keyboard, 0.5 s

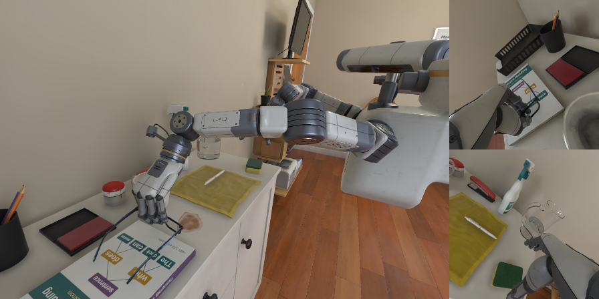R 136 253 840, 0 100 0, -87 0 49, 96, tips 15 -12 123, 21 106 124, 4 106 125, -13 107 122, -28 104 102. L -151 322 418, 1 100 2, 52 -2 85, 0, tips 15 -36 124, 20 -53 126, 4 -50 124, -13 -47 122, -28 -50 110. Camera 396, 2 34 94, 100 -5 0

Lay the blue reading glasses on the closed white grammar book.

L> a6 f4 s6
